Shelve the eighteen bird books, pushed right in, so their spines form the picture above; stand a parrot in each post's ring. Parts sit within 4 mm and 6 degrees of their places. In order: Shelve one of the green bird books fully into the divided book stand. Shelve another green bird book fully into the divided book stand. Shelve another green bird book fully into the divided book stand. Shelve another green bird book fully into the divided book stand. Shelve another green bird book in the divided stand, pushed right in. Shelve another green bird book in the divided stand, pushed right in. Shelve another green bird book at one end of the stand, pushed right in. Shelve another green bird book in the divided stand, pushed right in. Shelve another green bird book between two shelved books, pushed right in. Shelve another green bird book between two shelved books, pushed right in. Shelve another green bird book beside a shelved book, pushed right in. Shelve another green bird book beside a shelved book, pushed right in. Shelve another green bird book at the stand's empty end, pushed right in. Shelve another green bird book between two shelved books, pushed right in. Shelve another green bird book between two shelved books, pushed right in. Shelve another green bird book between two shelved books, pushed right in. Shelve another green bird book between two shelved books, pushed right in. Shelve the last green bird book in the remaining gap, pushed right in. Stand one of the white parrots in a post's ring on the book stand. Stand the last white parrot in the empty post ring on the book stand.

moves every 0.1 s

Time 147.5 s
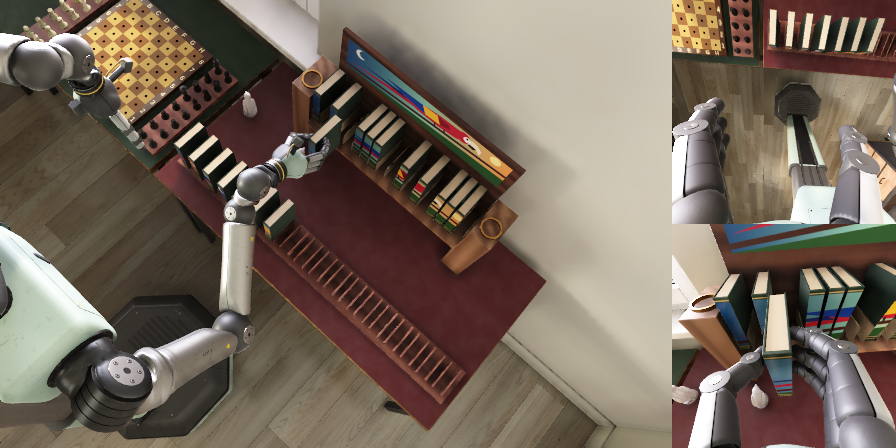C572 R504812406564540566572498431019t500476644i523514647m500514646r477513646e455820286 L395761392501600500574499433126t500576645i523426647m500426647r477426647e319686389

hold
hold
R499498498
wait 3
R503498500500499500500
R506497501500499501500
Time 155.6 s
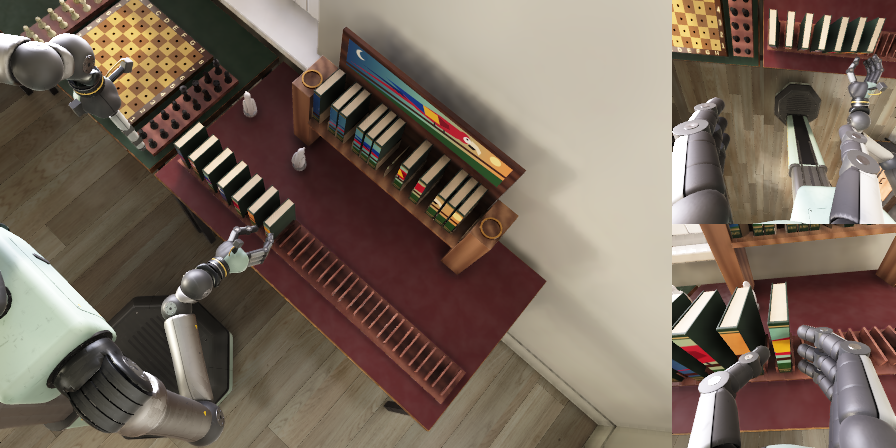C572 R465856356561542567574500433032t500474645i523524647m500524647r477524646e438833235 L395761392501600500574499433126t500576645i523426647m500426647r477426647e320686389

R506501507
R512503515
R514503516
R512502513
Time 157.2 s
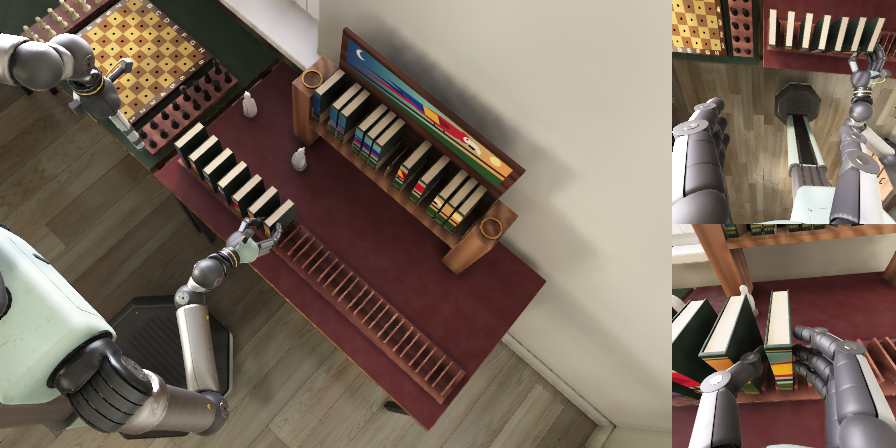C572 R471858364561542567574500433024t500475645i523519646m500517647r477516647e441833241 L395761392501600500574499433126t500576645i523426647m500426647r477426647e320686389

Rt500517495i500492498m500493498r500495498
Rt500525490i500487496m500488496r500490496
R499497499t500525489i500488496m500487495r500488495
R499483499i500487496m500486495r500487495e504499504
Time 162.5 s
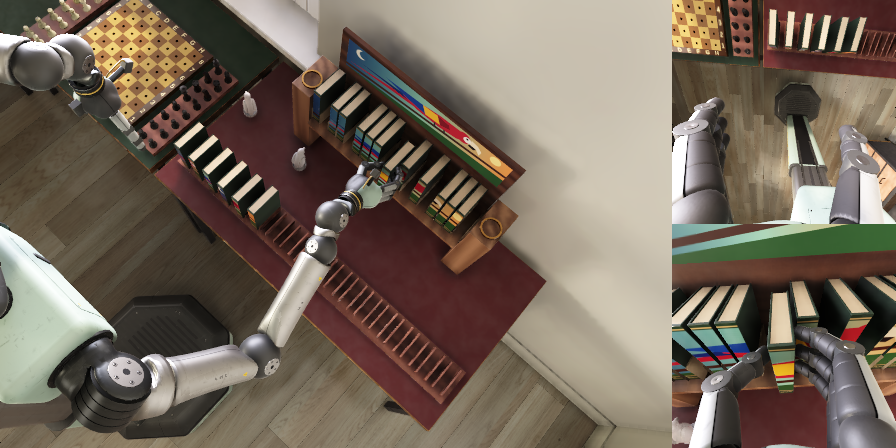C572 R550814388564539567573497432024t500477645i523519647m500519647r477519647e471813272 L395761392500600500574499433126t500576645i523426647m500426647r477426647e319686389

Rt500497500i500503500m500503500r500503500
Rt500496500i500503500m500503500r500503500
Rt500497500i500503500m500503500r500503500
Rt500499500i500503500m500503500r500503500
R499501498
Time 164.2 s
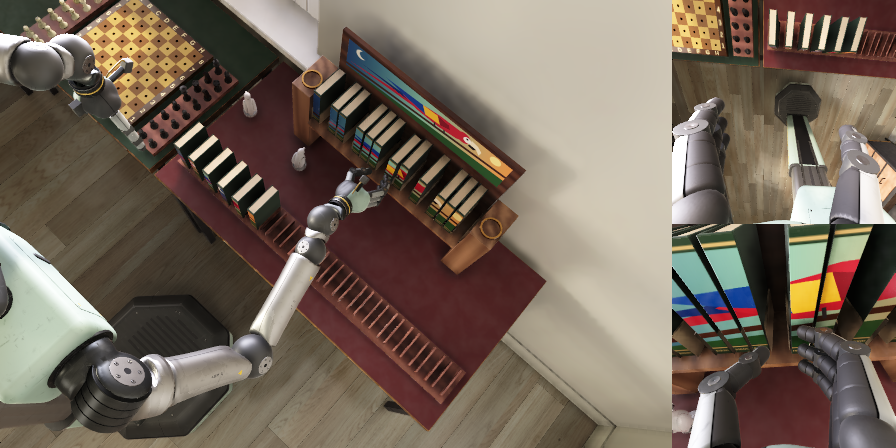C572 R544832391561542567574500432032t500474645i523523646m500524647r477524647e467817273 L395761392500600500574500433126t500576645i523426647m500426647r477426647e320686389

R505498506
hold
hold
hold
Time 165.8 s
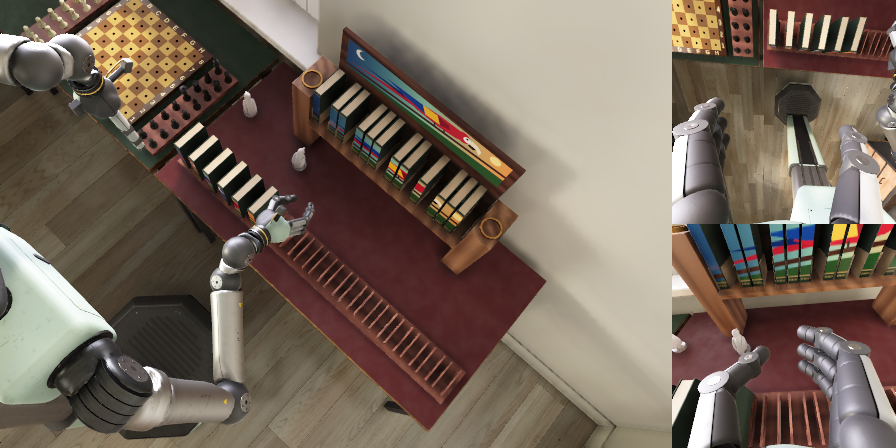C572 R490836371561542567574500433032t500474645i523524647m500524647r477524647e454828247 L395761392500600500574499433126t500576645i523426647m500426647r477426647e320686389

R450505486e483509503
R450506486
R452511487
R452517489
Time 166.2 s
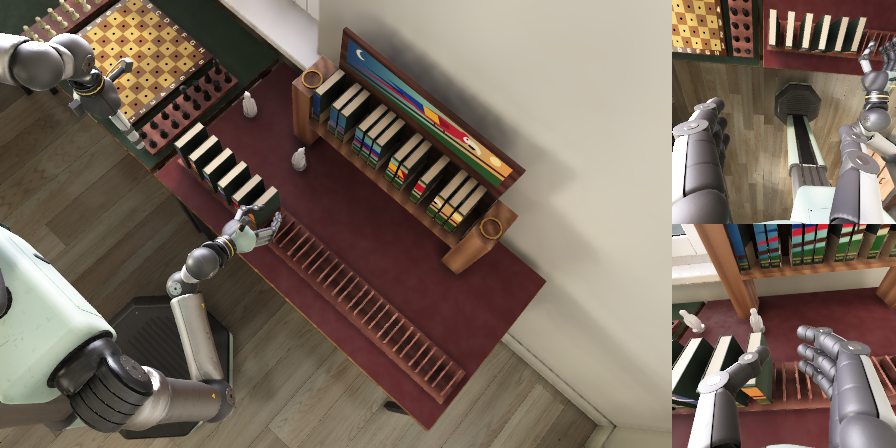C572 R469840365561542567574500433032t500474645i523524647m500524647r477524647e444833247 L395761392500600500574499433126t500576645i523426647m500426647r477426647e320686389

R456525493e470510501
R462532497
R474532501
R483530504
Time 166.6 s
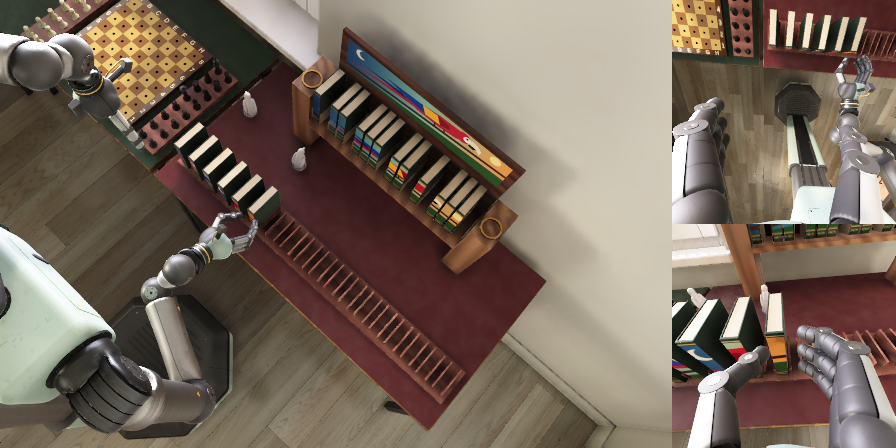C572 R454853365561542567574500432032t500474645i523524647m500524647r477524647e433836247 L395761392501600500574499433126t500576645i523426647m500426647r477426647e320686389

R493517505
R500506503
hold
hold
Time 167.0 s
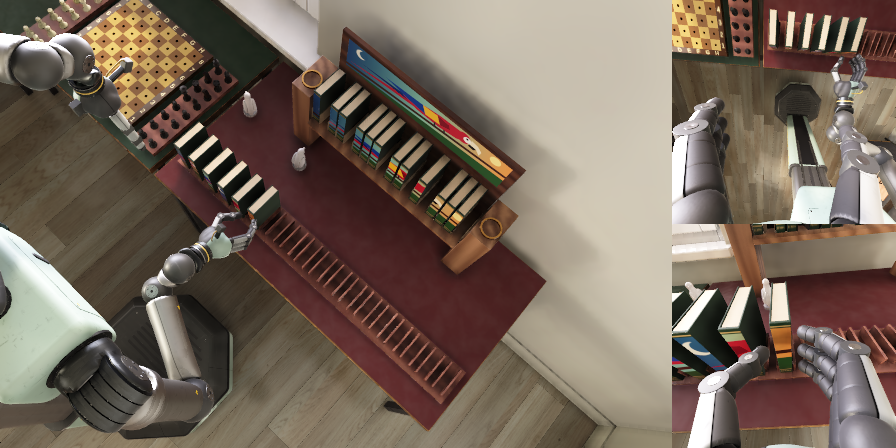C572 R454856366561542567574500432032t500474645i523524647m500524647r477524647e431837248 L395761392501600500574499433126t500576645i523426647m500426647r477426647e320686389

hold
R507502507
R514504514e511498511
R515503515e512498512
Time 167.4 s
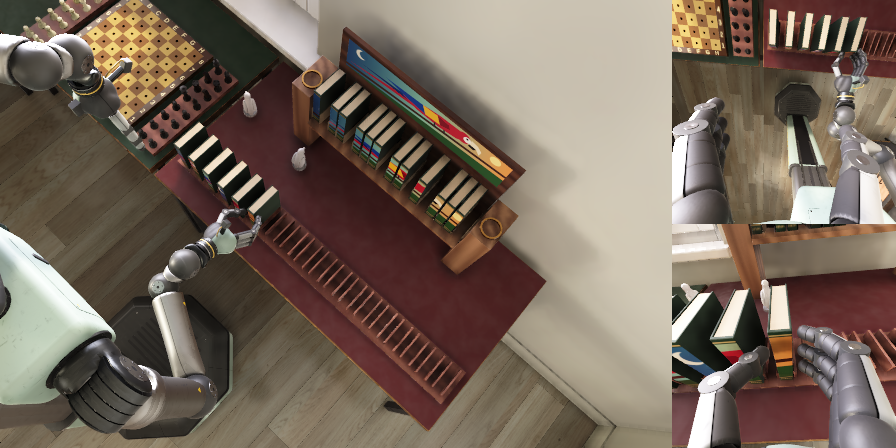C572 R458858370561542567574500432032t500474645i523524647m500524647r477524647e433836250 L395761392501600500574499433126t500576645i523426647m500426647r477426647e320686389

R513502512e509498509
R507500506
hold
hold
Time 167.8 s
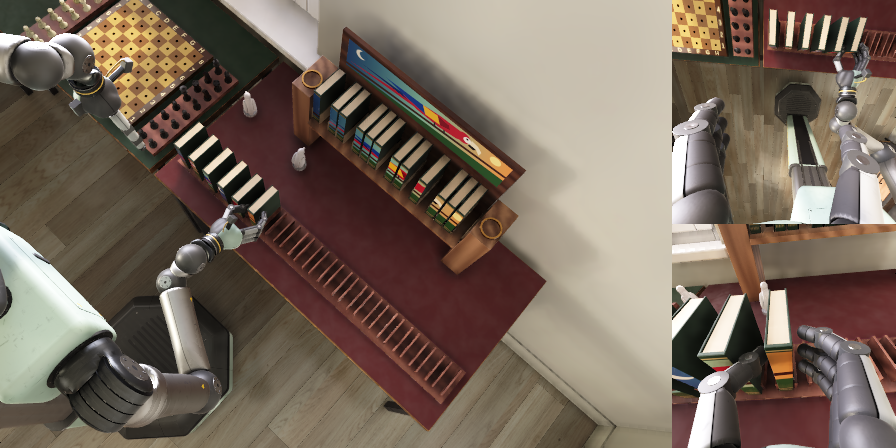C572 R460858373561542567574500433032t500474645i523524647m500524647r477524647e435836253 L395761392501600500574499433126t500576645i523426647m500426647r477426647e320686389

hold
Rt500501500i500498500m500497500r500498500
Rt500504500i500494500m500494500r500495500
hold
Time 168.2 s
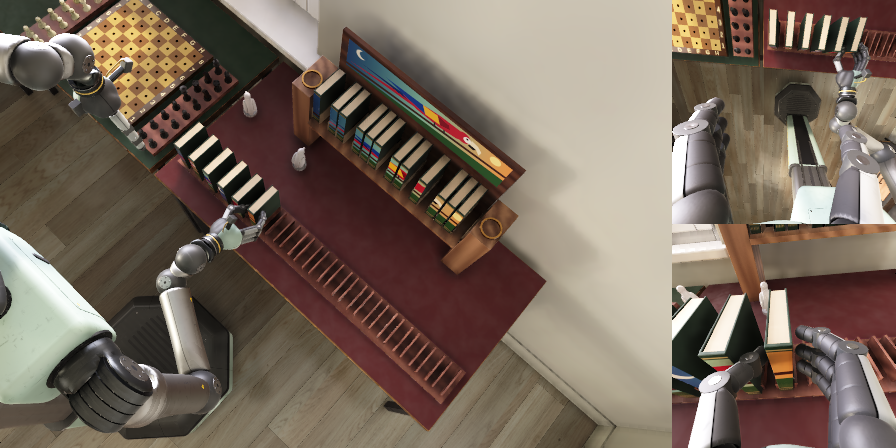C572 R460858373561542567574500433027t500476645i523521647m500520647r477521647e436836252 L395761392501600500574499433126t500576645i523426647m500426647r477426647e320686389

R500499499t500504500i500494500m500494500r500495500
Rt500504500i500494500m500494500r500495500
Rt500499500i500494500m500497500r500495500
Ri500500499m500499499r500495500
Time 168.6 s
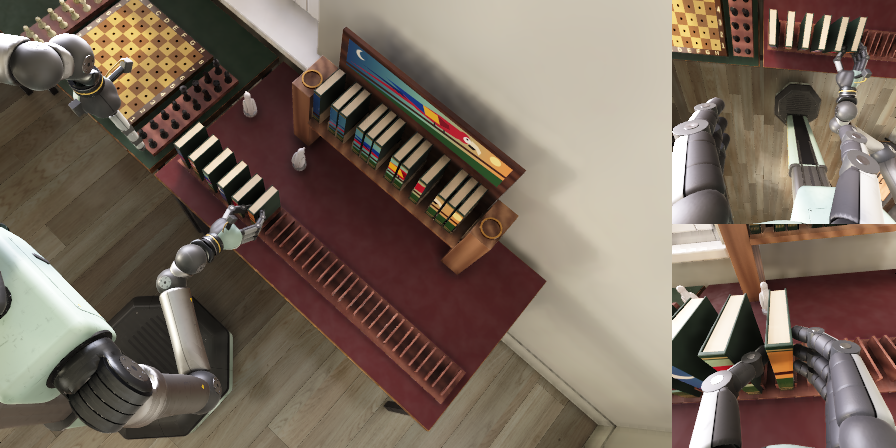C572 R460858373561542567574500433023t500476645i523516647m500517648r477516647e436836252 L395761392501600500574499433126t500576645i523426647m500426647r477426647e320686389

Rt500510497i500495498m500494498r500496499
Rt500521492i500491496m500490496r500493497
Rt500528488i500487495m500486494r500490495
R500496499m500486494r500489495
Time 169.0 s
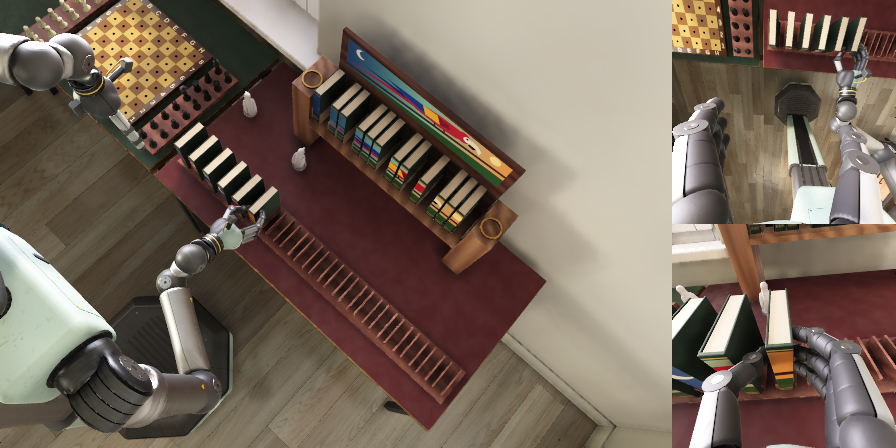C572 R460858373561542567574500433019t500478644i523516646m500516647r477516646e436836253 L395761392501600500574499433126t500576645i523426647m500426647r477426647e320686389

R500482499t500525489i500487495m500485494
R502467499
R513462494e512496502
R528464488e523493494
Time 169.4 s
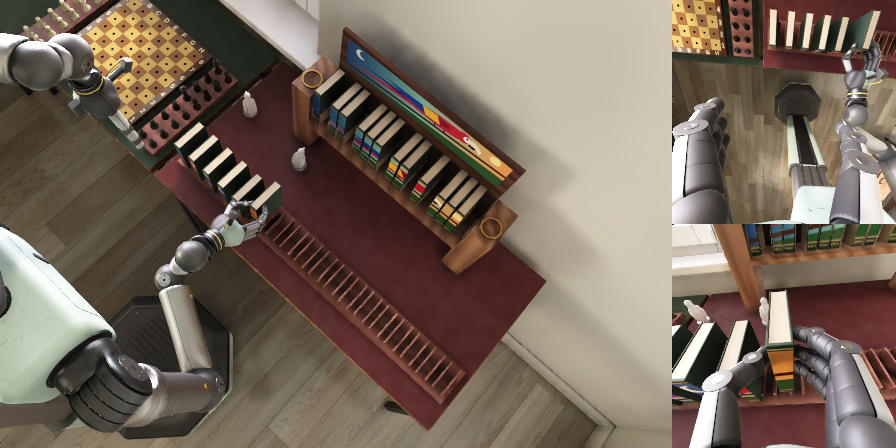C572 R464845371561543567574500433019t500479644i523516647m500516647r477516646e438835253 L395761392501600500574499433126t500576645i523426647m500426647r477426647e320686389

R540473483e530489483
R546480480e535485473
R548484478501501499500e536481468
R548485478
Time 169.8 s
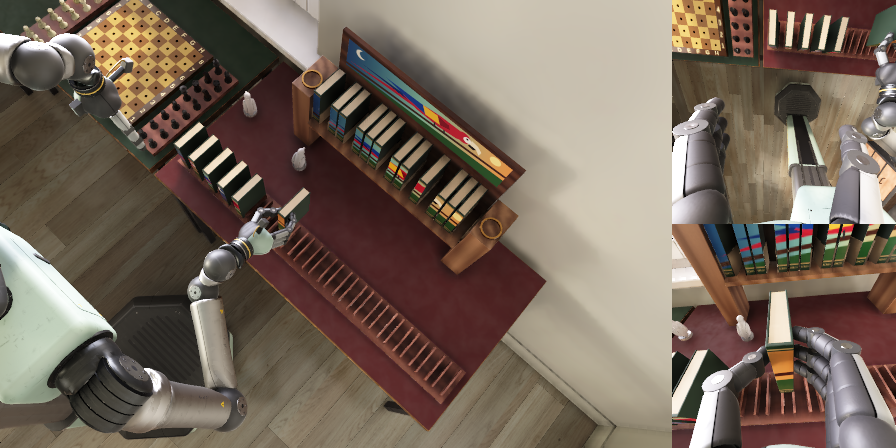C572 R485837363562542566573500432019t500479644i523516647m500516647r477516646e452829243 L396761392501600500574499433126t500576645i523426647m500426647r477426647e320686389

R547485479
R547485478500500499500e525475465
R547484478e523474469
R547485479501500499500e519476473
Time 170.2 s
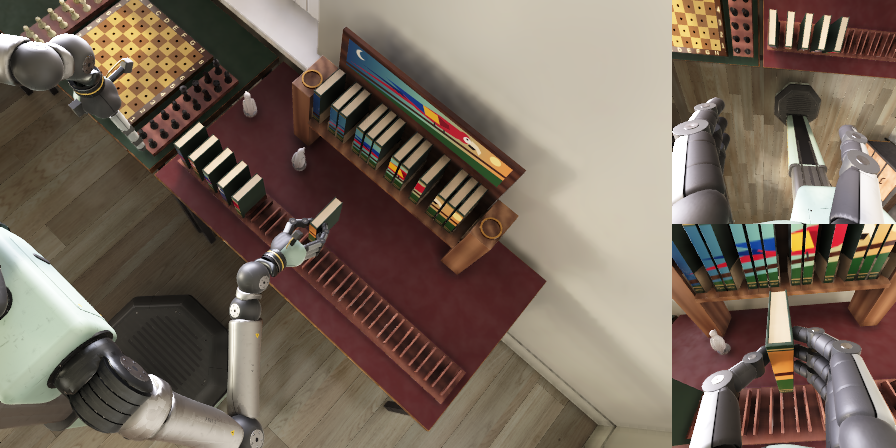C572 R503832355562542566573499432019t500479644i523516647m500516647r477516646e463818228 L395761392501600500574499433126t500576645i523426647m500426647r477426647e320686389

R548485479e516477478
R548485479e515477482
R547485479500500500500e515478486
R547485479e514479489
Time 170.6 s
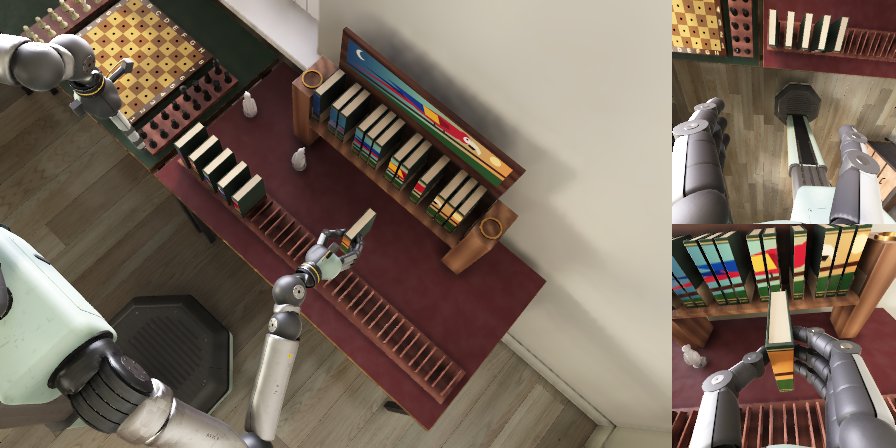C572 R528825345563541566573499431019t500479644i523516647m500516647r477516646e469808219 L396761392500600500574500433126t500576645i523426647m500426647r477426647e320686389

R548484479500500499500e513480491
R547484479e513481494
R547485479500501499500e512482496
R546485479
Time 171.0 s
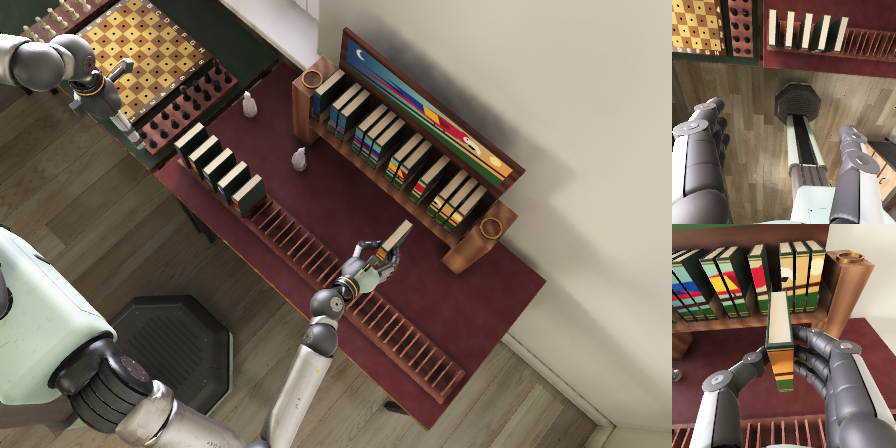C572 R550820335564541565572498431019t500479644i523516647m500516647r477516646e475799216 L396761392500600500574500433126t500576645i523426647m500426647r477426647e320686389

R546484479
R545485480
R541485483
R535487487500501499500e510492509
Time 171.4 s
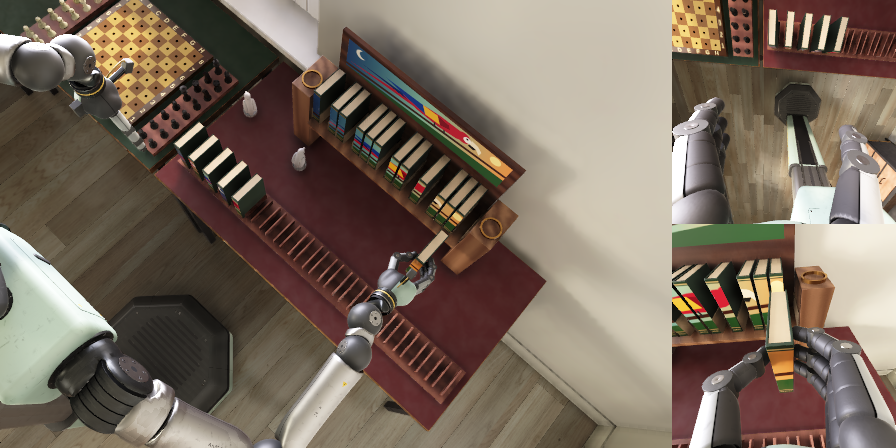C572 R569814327564541565572498431019t500479644i523516647m500516647r477516646e479794217 L396761392500600500574500433126t500576645i523426647m500426647r477426647e320686389

R528491497e510496515
R521495507e509502522
R515497513e508504523
R510497512
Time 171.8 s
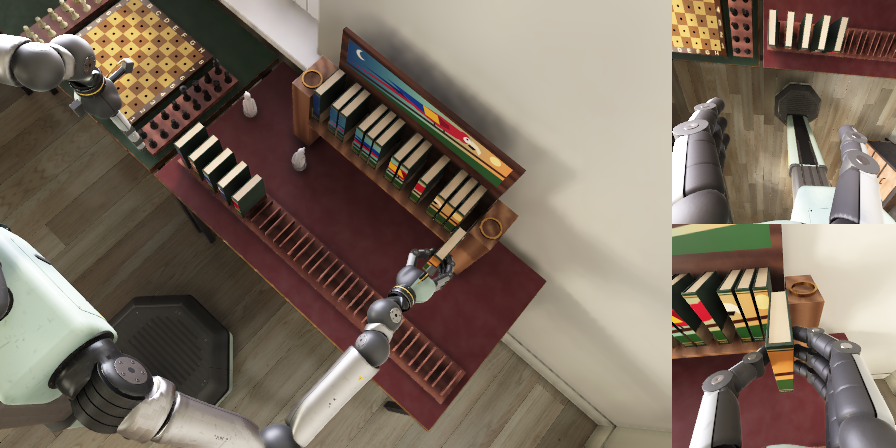C572 R579813330564541565572498430019t500479644i523516647m500516647r477516646e483793224 L396761392500600500574500433126t500576645i523426647m500426647r477426647e319686389

R505498509
R502498505
hold
hold
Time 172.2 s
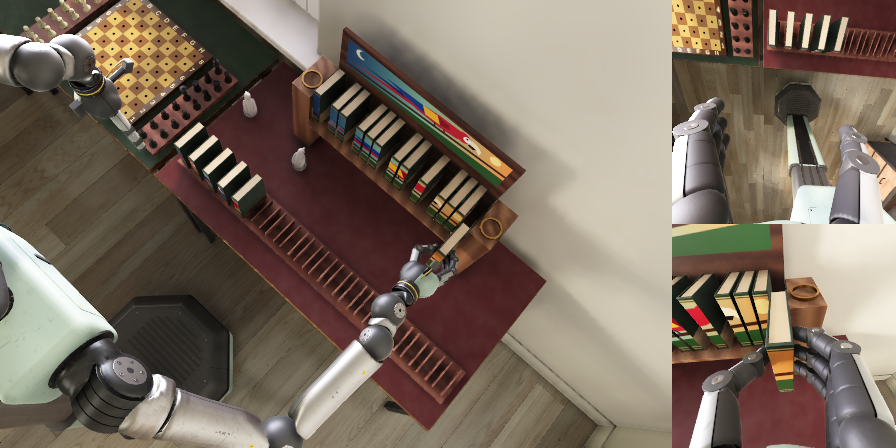C572 R581813332564541565572498430019t500479644i523516647m500516647r477516646e484794228 L396761392500600500574500433126t500576645i523426647m500426647r477426647e319686389

hold
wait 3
R498497500
hold
R497497500
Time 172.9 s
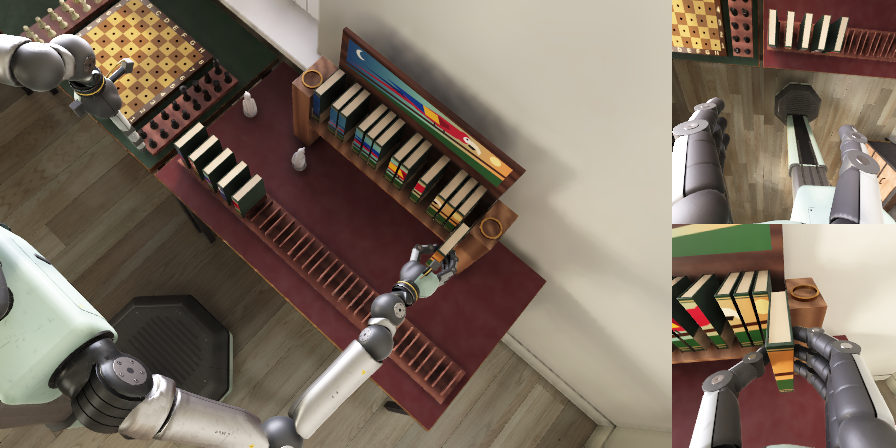C572 R581813332564541565572498430019t500479644i523516647m500516647r477516646e484794228 L396761392500600500574500433126t500576645i523426647m500426647r477426647e319686389

hold
hold
hold
R501498501
R505498503501499500500
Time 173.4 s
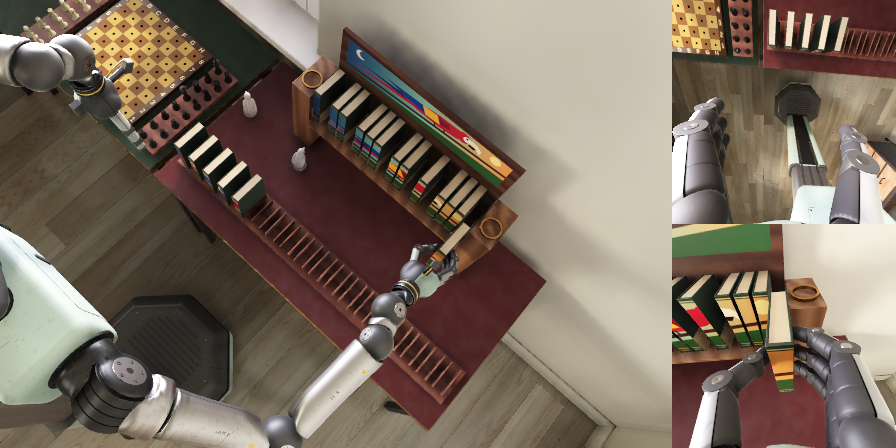C572 R581813333564541565572498430019t500479644i523516647m500516647r477516646e485794228 L396761392500600500574500433126t500576645i523426647m500426647r477426647e319686389

R507498507
R506499508
R502499506
hold
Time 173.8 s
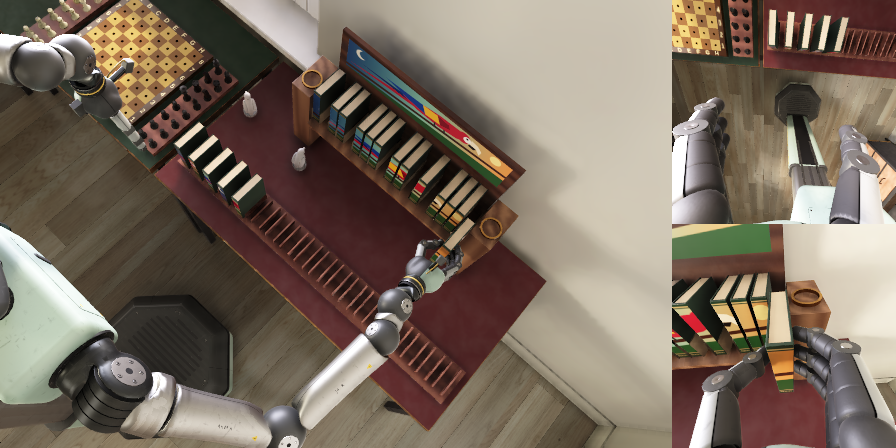C572 R584813336564541566572498431019t500479644i523516647m500516647r477516646e486794233 L396761392500600500574500433126t500576645i523426647m500426647r477426647e319686389

hold
R498497499
R500497501
R507498510
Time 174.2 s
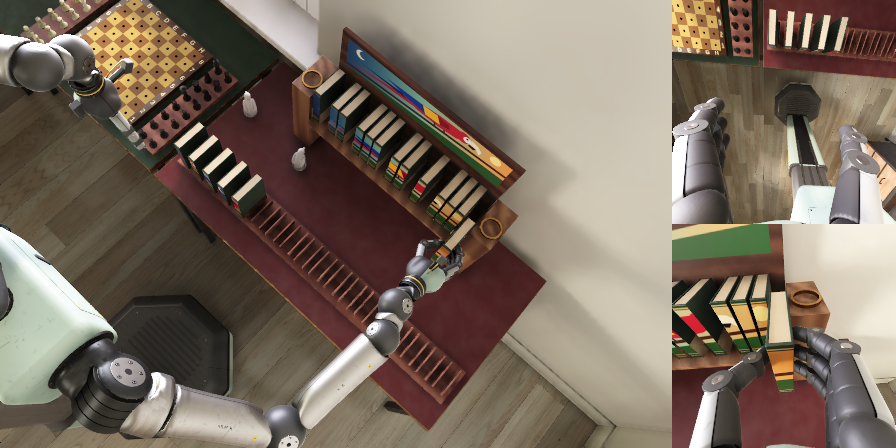C572 R585812336564541566572498431019t500479644i523516647m500516647r477516646e486794233 L396761392500600500574500433126t500576645i523426647m500426647r477426647e319686389

R515499519
R519499523
R517499522
R511502516500500499500
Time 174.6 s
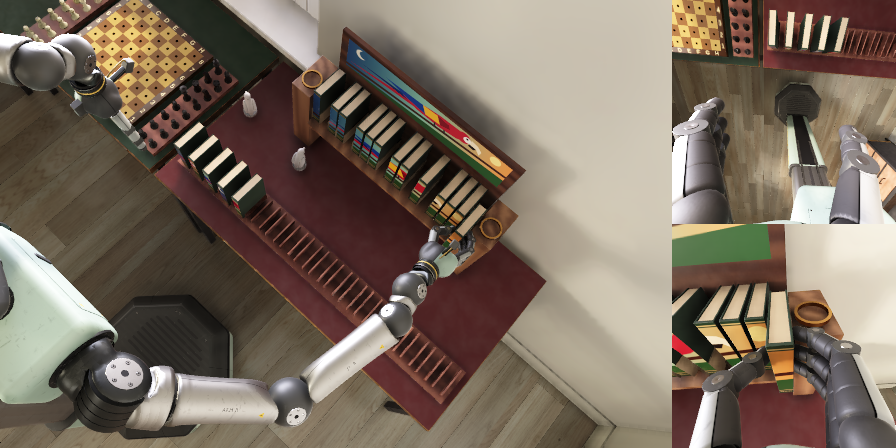C572 R593813346563541566572498431019t500479644i523516647m500516647r477516646e489793247 L396761392500600500574500433126t500576645i523426647m500426647r477426647e320686389

R505504508
R501503502
hold
hold
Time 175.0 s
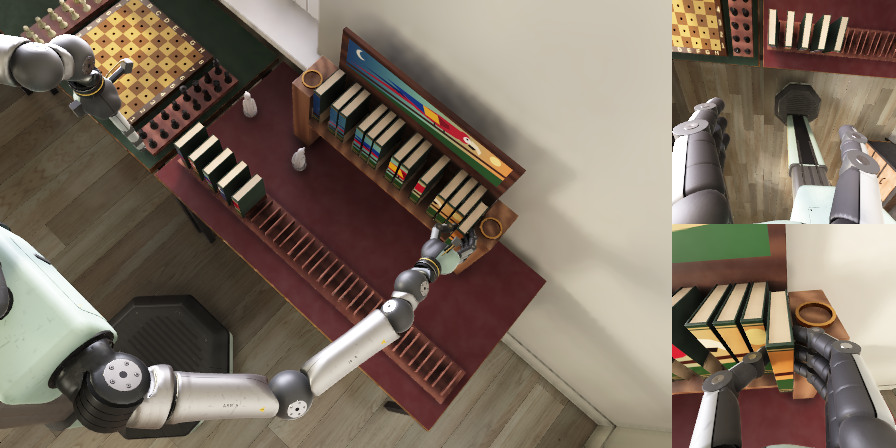C572 R594815347564540566572498431019t500479644i523516647m500516647r477516646e490792251 L396761392500600500574500433126t500576645i523426647m500426647r477426647e319686389

hold
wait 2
Rt500513496i500493498m500492498r500494499
Rt500501500i500499500m500499500r500499500
Rt500499500i500501500m500501500r500501500
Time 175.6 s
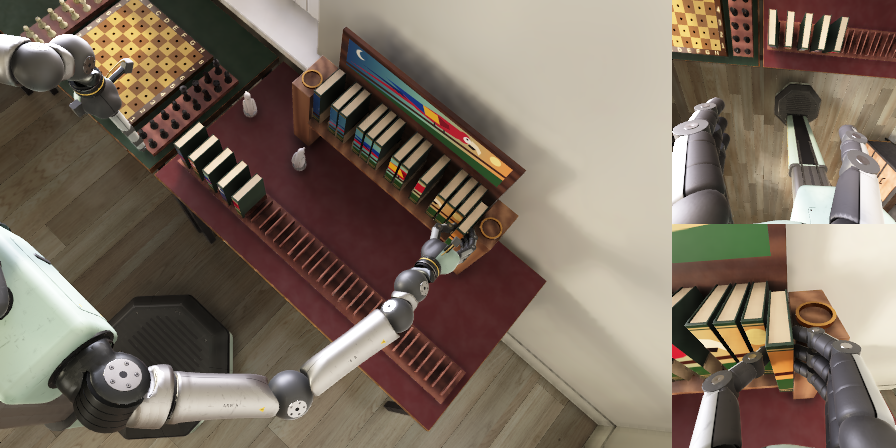C572 R594815347564540566572498431021t500478645i523516647m500516647r477516647e489792251 L396761392500600500574500433126t500576645i523426647m500426647r477426647e319686389

hold
Rt500500499i500501500m500502500r500501500
Rt500500499i500501500m500502500r500502500
Rt500497500i500504500m500505501r500504500
R499499500499500500500t500497500m500506501
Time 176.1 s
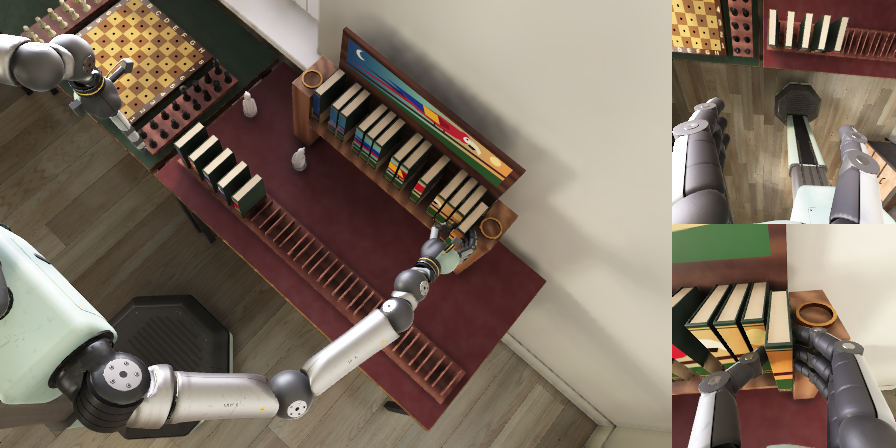C572 R594815347564540566572498431024t500474645i523519647m500517646r477519646e489792251 L396761392500600500574500433126t500576645i523426647m500426647r477426647e319686389

Rm500507501
R499499499500500500500t500499500m500507501
R495504495t500502500m500507501
R489514489500501501500e495507486
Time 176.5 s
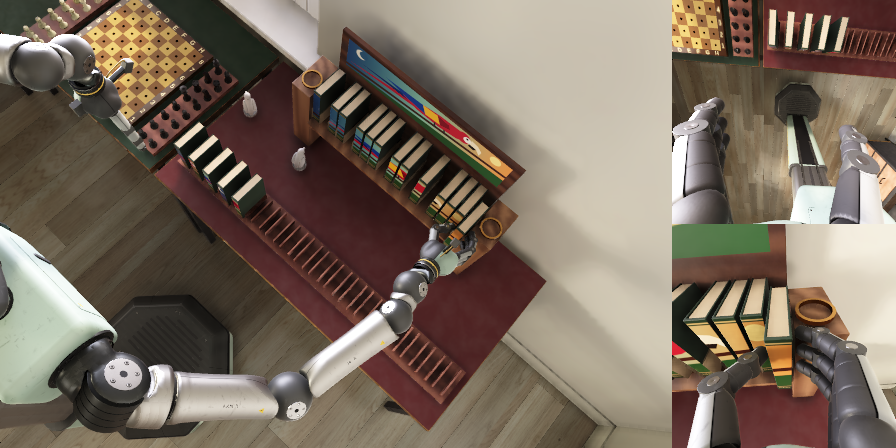C572 R593817346564541565572498431032t500474645i523521647m500523647r477521646e489793250 L396761392500600500574500433126t500576645i523426647m500426647r477426647e320686389

R484524486500503501500i500503500r500502500e491513482
R481531488501503501500e488517484
R479532496501503501500r500502500
R480523509500503501500m500500499
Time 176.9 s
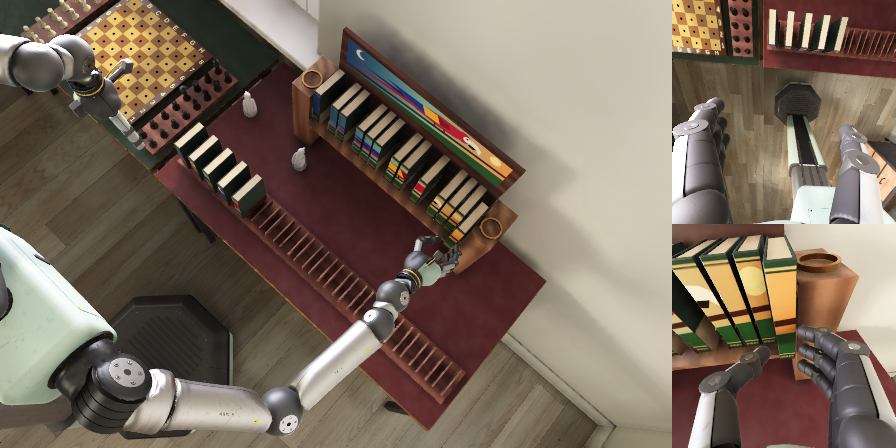C572 R586830342566542563569500428032t500475645i523524647m500524647r477523647e484799242 L396761391500600500574500433126t500576645i523426647m500426647r477426647e319686389

R486513516500503501500r500501500
R498503516t500499500
R507500513
R510498512
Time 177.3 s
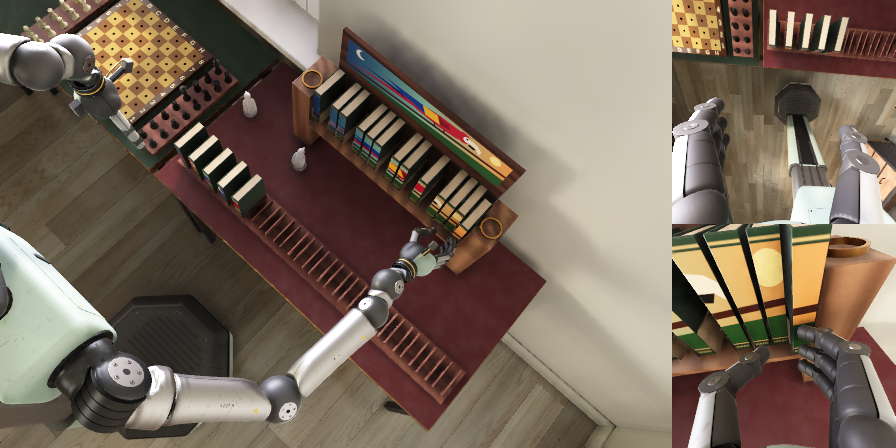C572 R586832349567542561567500426032t500474645i523524647m500524646r477523647e483802248 L396761392500600500574500433126t500576645i523426647m500426647r477426647e320686389

R510499512
R509499511
R506498508
hold
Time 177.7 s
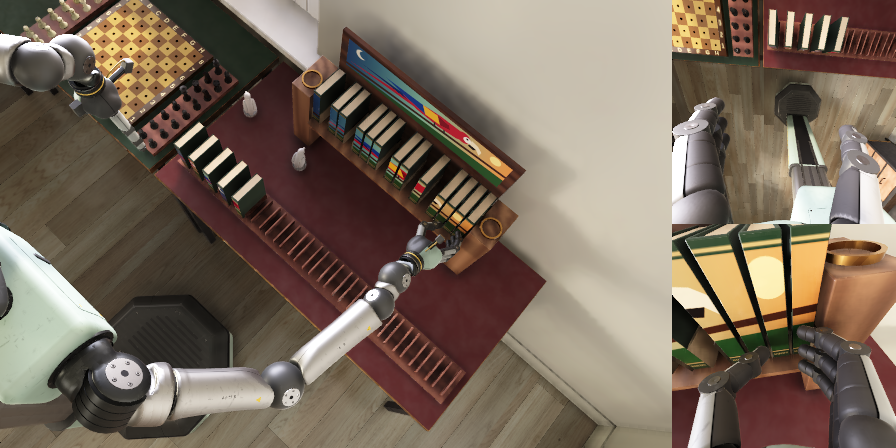C572 R590832353567542561567500426032t500474645i523524646m500524646r477523647e485800256 L396761392500600500574500433126t500576645i523426647m500426647r477426647e320686389

hold
hold
hold
R488496490
R474495480e494508464
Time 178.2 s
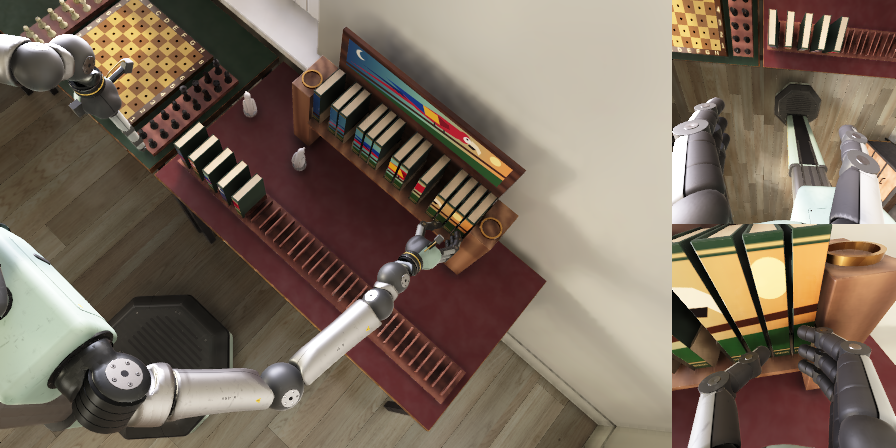C572 R588832352567542561567500426032t500474645i523524647m500524646r477523647e484801253 L396761392500600500574500433126t500576645i523426647m500426647r477426647e320686389

R460498480e490510457
R450501489500499500500
R445505498500498500500
R447506504
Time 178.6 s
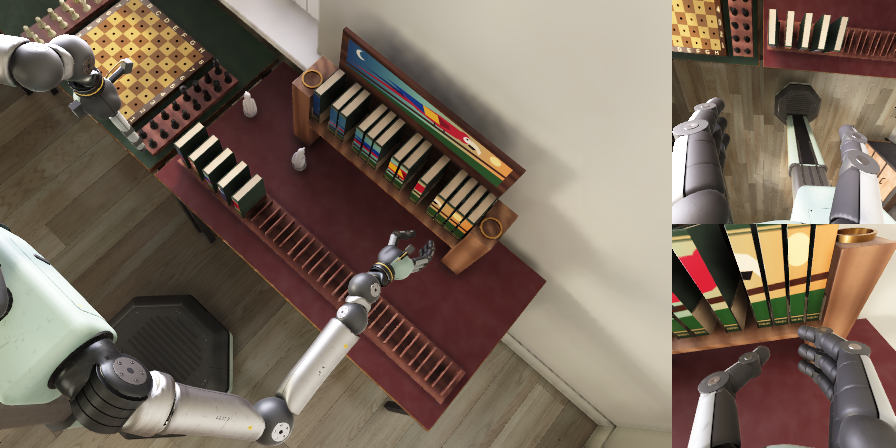C572 R568833346566542562568500427032t500474645i523524647m500524646r477523647e478806236 L395760391501600500574500433126t500576645i523426647m500426647r477426647e319686389

R446509507500499500500
R446509507500499500500e487510486
R447508506500499500500e489508487
R445507505500498500500e487509490
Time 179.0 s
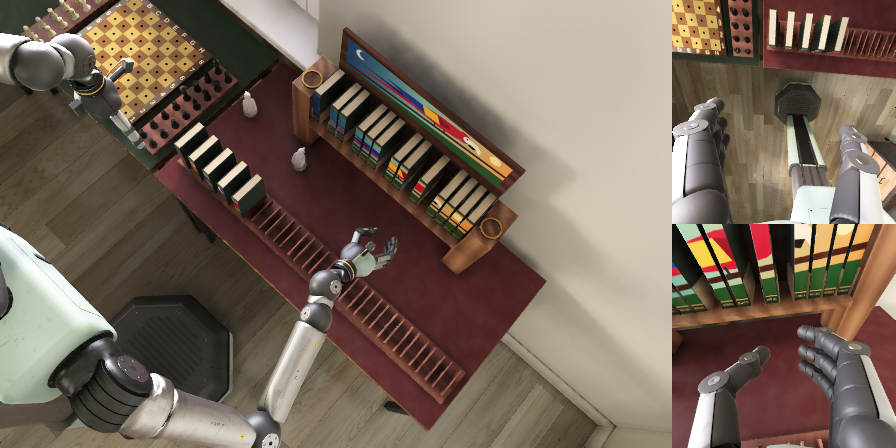C572 R545837349565542563569500428032t500474645i523524647m500524646r477524647e472811229 L396761392500600500574499433126t500576645i523426647m500426647r477426647e320686389

R447507505e486511493
R445508506e485512496
R447508507500499500500e485513500
R446509507e484514502
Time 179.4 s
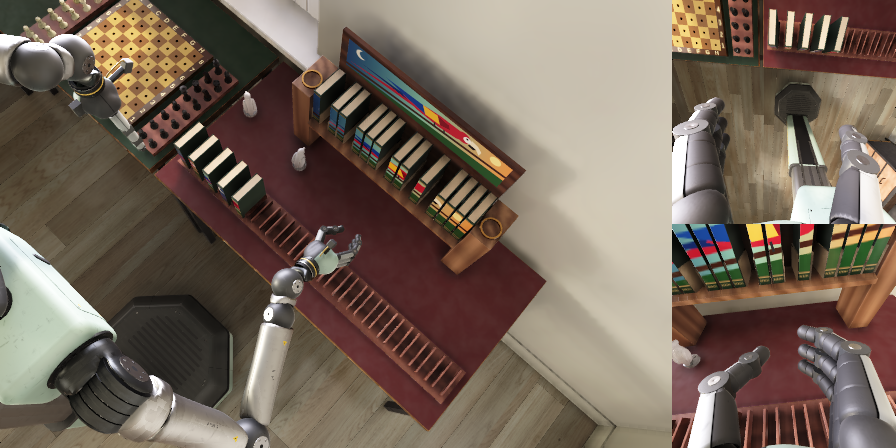C572 R524840351564542564570500429032t500474645i523524647m500524646r477524647e466815226 L396761392500600500574500433126t500576645i523426647m500426647r477426647e320686389

R446509506500499499500e483515504
R447508506500499499500e482516508
R447508506500499500500
R446508506500499500500
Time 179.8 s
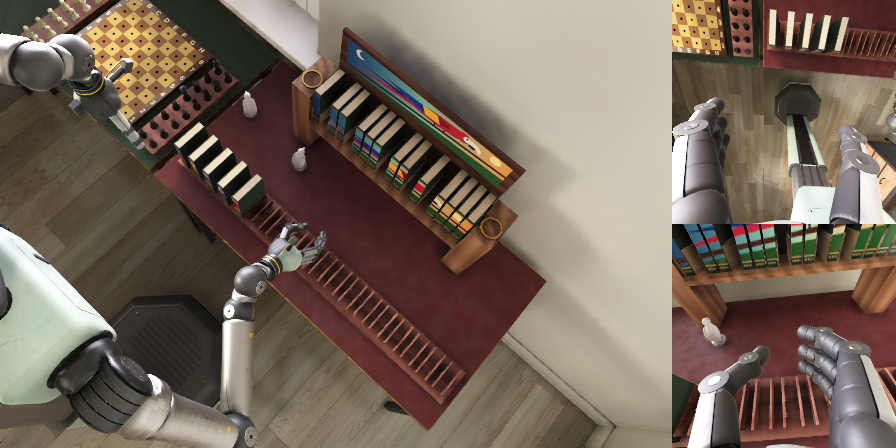C572 R498844355563542565572500431032t500474645i523524647m500524646r477524647e457822229 L396761392500600500574500433126t500576645i523426647m500426647r477426647e320686389

R447508505500499500500
R446509505500499500500
R447508506e468519518
R447508506500499499500e466518519
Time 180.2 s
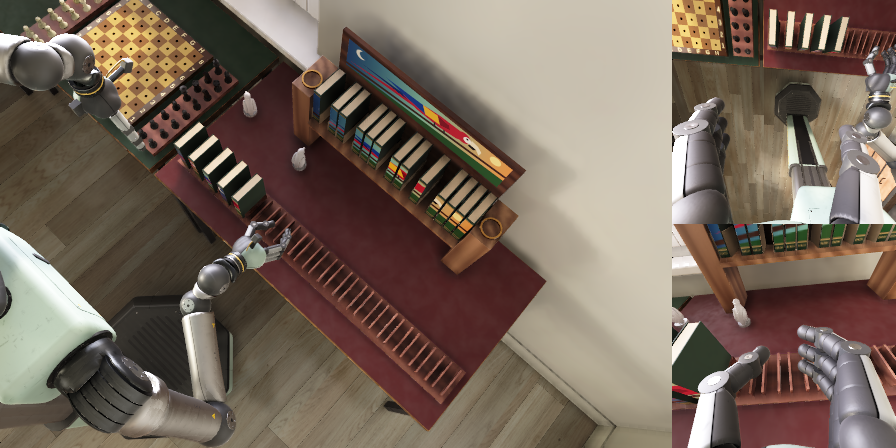C572 R475848358562543566573500432032t500474645i523524647m500524646r477524647e444831236 L395761392500600500574499433126t500576645i523426647m500426647r477426647e320686389

R448509510e462517521
R450510515500500500500e461514525
R452509522e462511530
R456509527e465508533
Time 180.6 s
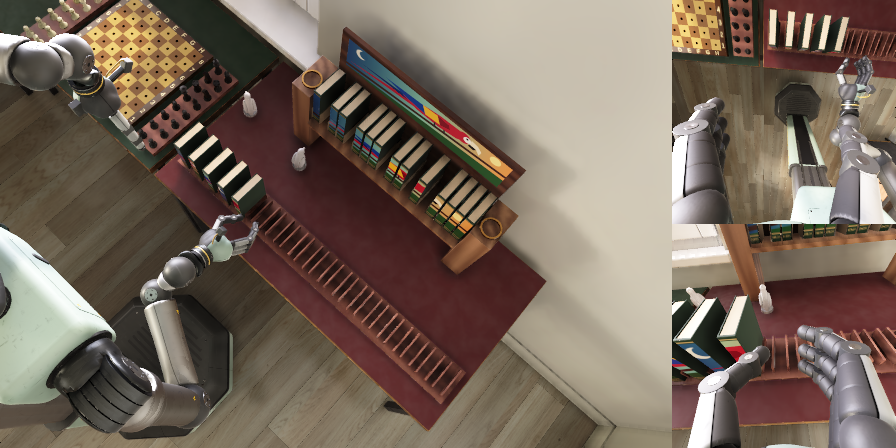C572 R453852364561542567574500432032t500474645i523524647m500524646r477524647e427837246 L395761392501600500574499433126t500576645i523426647m500426647r477426647e320686389

R465510528
R478510525
R490506516
R499502505
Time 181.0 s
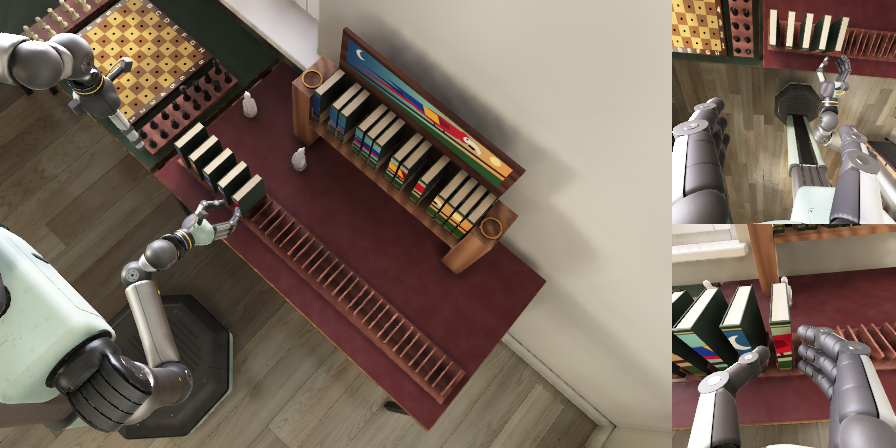C572 R442856375562542566573500432032t500474645i523524647m500524646r477524647e418839258 L395761392501600500574499433126t500576645i523426647m500426647r477426647e320686389

R502500500
hold
hold
hold
